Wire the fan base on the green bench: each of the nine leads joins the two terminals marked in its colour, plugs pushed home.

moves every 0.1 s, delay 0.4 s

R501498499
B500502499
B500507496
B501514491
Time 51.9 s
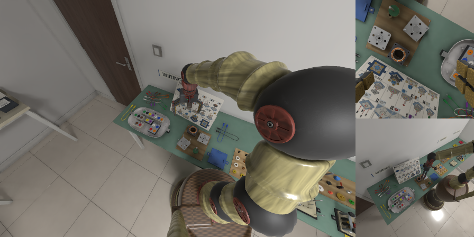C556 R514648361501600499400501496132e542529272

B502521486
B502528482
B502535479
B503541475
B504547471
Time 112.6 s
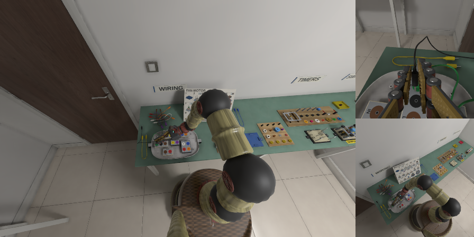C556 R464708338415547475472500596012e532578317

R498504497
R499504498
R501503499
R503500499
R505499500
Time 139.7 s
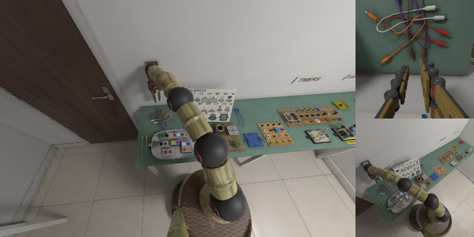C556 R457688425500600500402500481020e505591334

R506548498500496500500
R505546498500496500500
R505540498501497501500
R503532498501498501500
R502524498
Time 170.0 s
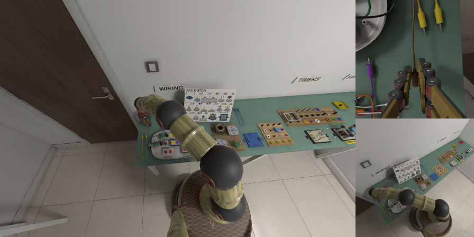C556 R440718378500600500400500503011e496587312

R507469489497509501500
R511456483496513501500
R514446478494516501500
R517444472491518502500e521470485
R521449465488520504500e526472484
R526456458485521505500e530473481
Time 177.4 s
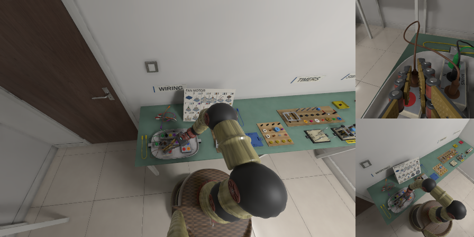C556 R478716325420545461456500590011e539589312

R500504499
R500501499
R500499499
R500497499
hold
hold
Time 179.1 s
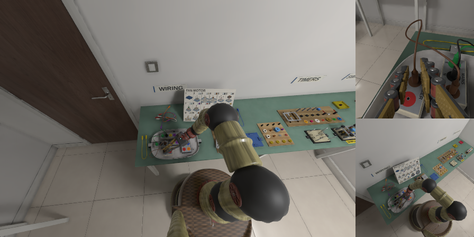C556 R479716324421547461456501590021e540587310

R502466499501498499500
R505459501504492495500
R506455504506485490500e494464475
R501454508509479486500
R493459512512476484500
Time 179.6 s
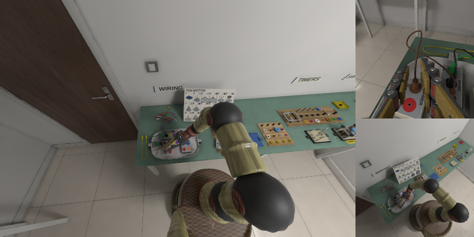C556 R479708324421548461456501590021e540582306

R477472520514474484500
R462484527516473484500
R451493532518473486500
R447495533520473488500
R447496531522473491500
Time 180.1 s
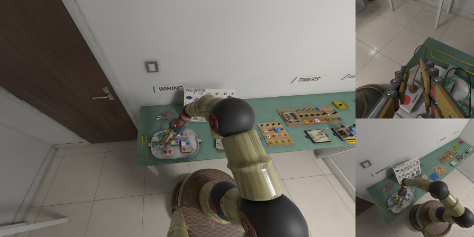C556 R478688329447569450431499572021e536564295

R448495530523473493500
R451495529523474496500
R454496529522475498500
R461498525519478499500
R468499521516482501500
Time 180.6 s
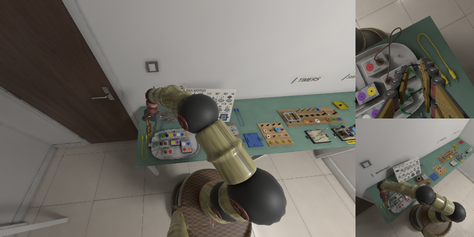C556 R453685345489592463405501530021e516564297

R477501516512486502500
R485503511509490502500
R493506505505495501500
R498508501
R502506499501500501500
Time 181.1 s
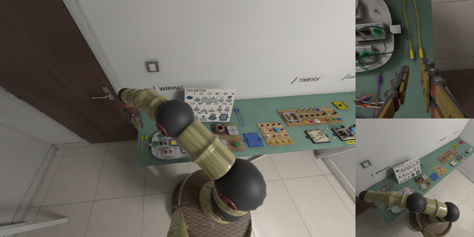C556 R431685359501600494400500491021e501569297

R502502499
hold
hold
hold
hold
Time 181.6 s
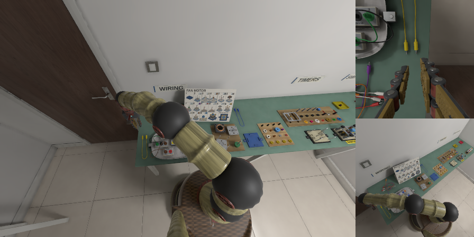C556 R428688361500600500401500484021e498571297

R501504498
R501512495
R501527491
R501538489
R501546486
R501549486500500500500
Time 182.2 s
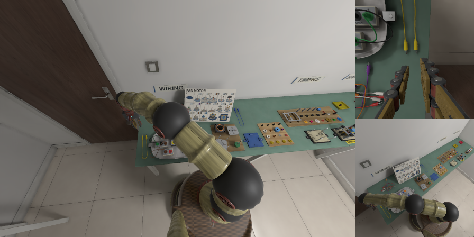C556 R428689361500600500401500484021e498571297

R501546487
R501541489500499500500
R501532493
R501525496
R501517499
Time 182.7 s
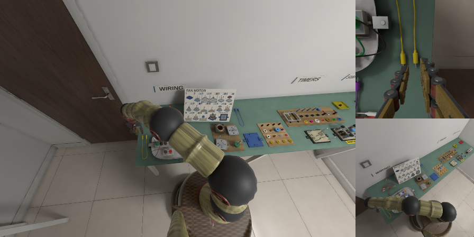C556 R428709355500600500401500484021e493579298

R502512499
hold
R501500499
hold
hold
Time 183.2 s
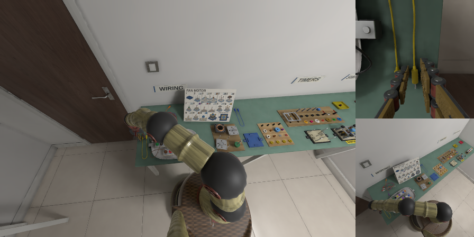C556 R428726352501600500401500483021e489588300

R501498499500500500489
hold
hold
hold
hold
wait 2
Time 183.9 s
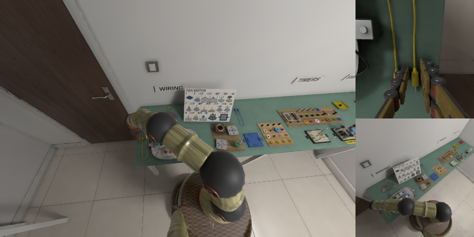C556 R428728353500600500401500483021e489589301

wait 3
Re501509498
R501493499
R501486499
R501478499e503495497
R501475499
R501478499
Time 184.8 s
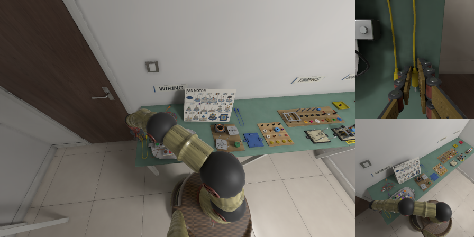C556 R428728352500600500401500483011e489590301

R501484499
hold
hold
R500498500
hold
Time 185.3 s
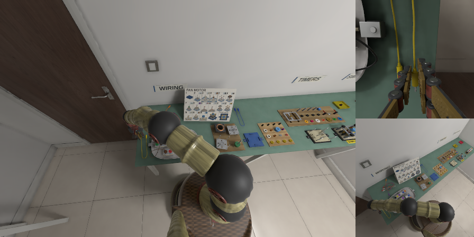C556 R428718353500600500401500483011e492584298

hold
hold
R502491499
R503483498499502500500
R509474498494508500500
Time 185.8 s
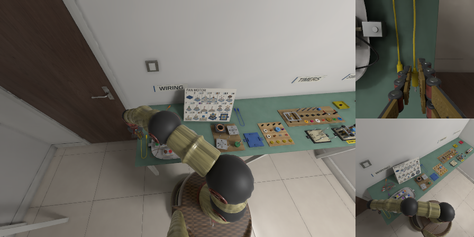C556 R428717353500600500401500483011e492583298

R517470496488514499500
R526465495482521500500
R532462494478526501500
R538465493476528504500
R543472491475528506500
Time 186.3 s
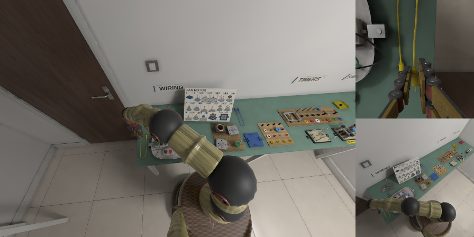C556 R429711352500600497401500488011e494580298

R549482489476528509500
R553490488477528511500
R556497486479529513500
R556501486480528514500
R555505486482527516500
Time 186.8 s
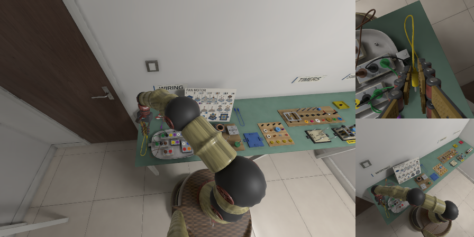C556 R445695349487592463405499532011e508572304

R552508488485526516500
R544511489489522515500
R535514490492517512500
R521521493495510508500
R510525497497505503500
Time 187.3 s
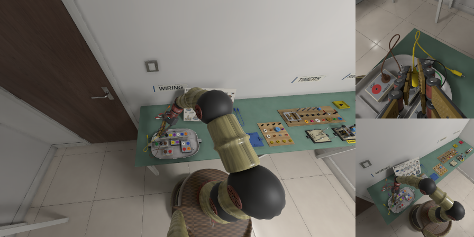C556 R472694343444566451433499575011e532571308

R503522498
R501515499
R501506498501500500500
R502501498
hold
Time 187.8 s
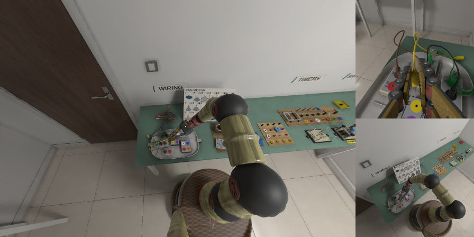C556 R487703340421547461456500590011e545580314

hold
R505505503
R509510506
R508510504
R502507500
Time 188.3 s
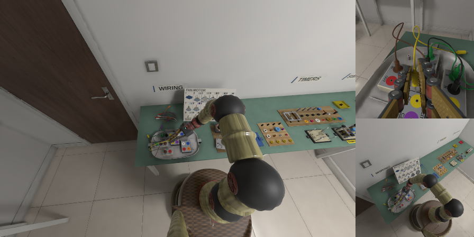C556 R487708340421547462457500590011e545583315

R498505497
R497504497
R499503498
R501502499
R503500500
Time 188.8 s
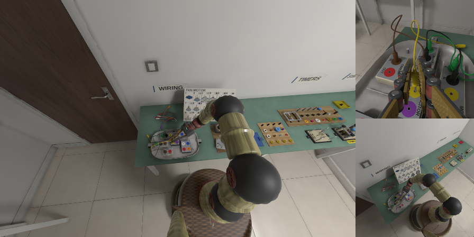C556 R489712341421547462457500590011e546586318

R504499500
R507498502
R510498503
R511498504
R509499503
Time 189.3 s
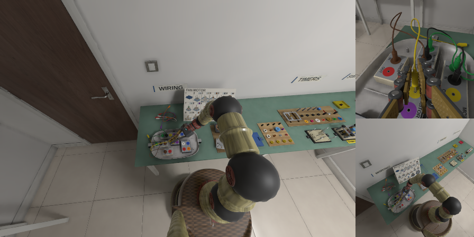C556 R489714341421547462457500590011e546588319

R506500502
R503500500
hold
hold
hold
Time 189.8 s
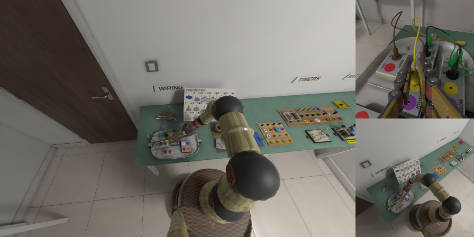C556 R492713343420547462457500590012e548588320

R501500499500500499494
R501500499500500499494
R501500499500500500494
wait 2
R501499498501500499500
hold
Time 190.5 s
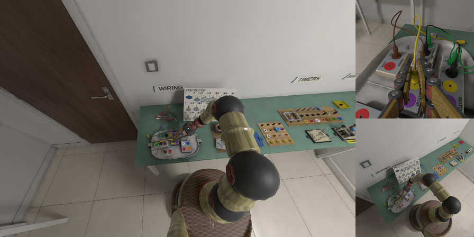C556 R492713343421547462457500590011e548588320

hold
hold
hold
R501500499
R501502499
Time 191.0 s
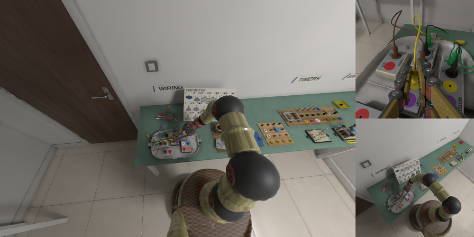C556 R492713343421548462457500590011e548587319

R501506499
R501510499
R500510500
R500510500
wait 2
R500504500
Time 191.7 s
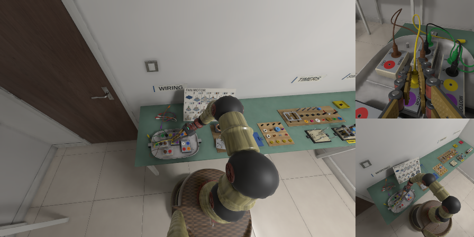C556 R492715343420547461456500590011e548589321

R500501500
R500499500
R500497500
hold
hold
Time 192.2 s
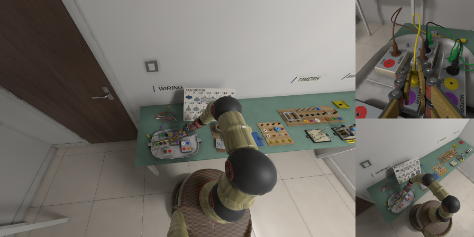C556 R492716344420546461456500590011e548591323

R500498500501500500510
R500499500
hold
R501499500500500500500
hold
hold
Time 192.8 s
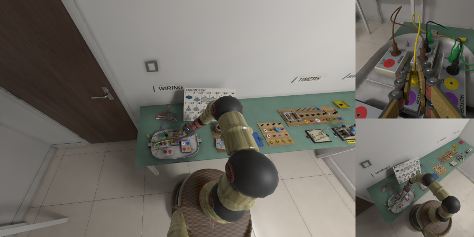C556 R492716343421548461456500590011e548589321

hold
R501497499
R501490499
R500482499
R500472499
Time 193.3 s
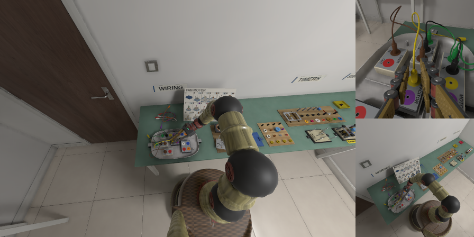C556 R492716343421548461456501590021e548589321

R499467499501498499500
R493467502502492496500
R485471504504485493500
R476471507507477489500
R469470508510471487500
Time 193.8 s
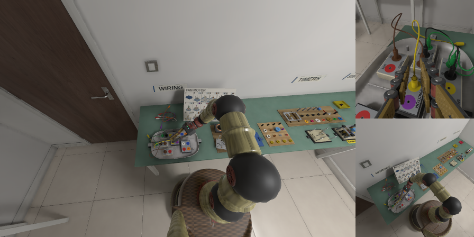C556 R492710343421548462456500590021e548584318

R465472508513469487500
R463478508515468488500
R461485509516468490500
R460491510517469492500
R459496509518469495500
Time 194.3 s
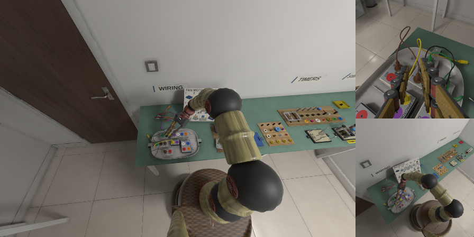C556 R483694346444563446431500573021e536573313

R459499509519469497500
R462506508519469499500
R466512507519469500500
R471520506519469503500
R474525506519470505500
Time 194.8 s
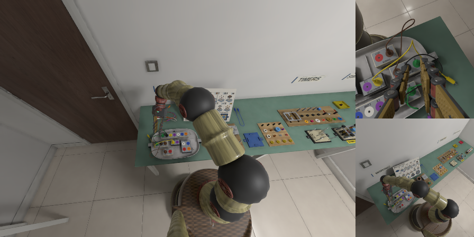C556 R463688351488585449403500523021e515570309

R478529505517471507500
R482529504515473508500
R487526503512478507500
R491523502509485506500
R496518501505492504500
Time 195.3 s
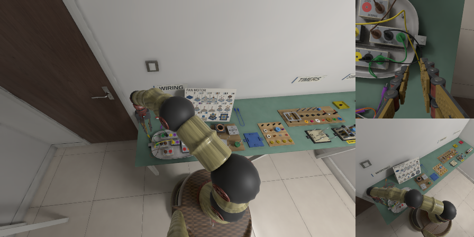C556 R445696356508598480406501467021e501573303

R500513500
R502506500
hold
Re502508499
hold
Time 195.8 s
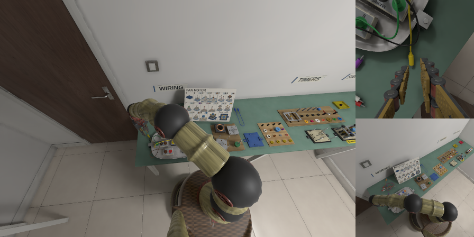C556 R438710358501600500423501437021e498576299

hold
R504503498e496500505
R507509497500499501500e497502506
R511518495e498507506
R513526494500499500500e498514506
